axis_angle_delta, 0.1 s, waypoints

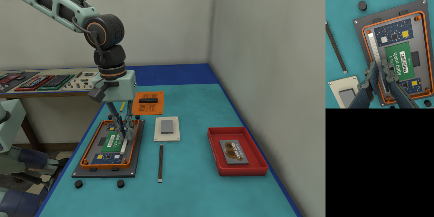R 476 -299 62, 1 -1 -100, -92 40 -2, 9. Base. Camera 429 -745 400, 30 80 -52, 93 -38 -4

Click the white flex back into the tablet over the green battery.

position: -1.2 2.4 -1.3; rotation: 0.74 0.45 0.50 0.5; gripper: 0.0
base: 0.0 0.0 0.0
